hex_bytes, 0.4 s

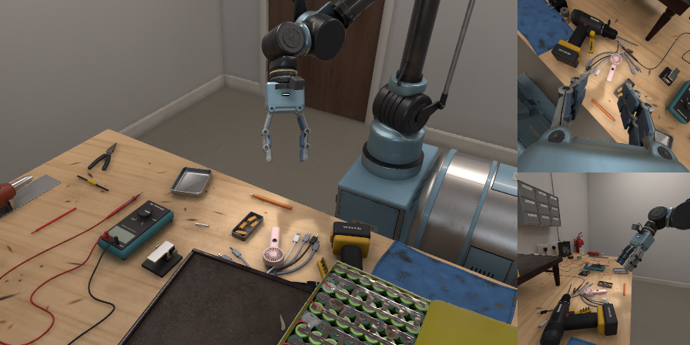R 62 527 808, 3 80 -60, -100 0 -5, 66. Camera 694, 0 58 81, 100 0 0

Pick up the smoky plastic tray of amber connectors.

6D99469E25F9A05A4B732
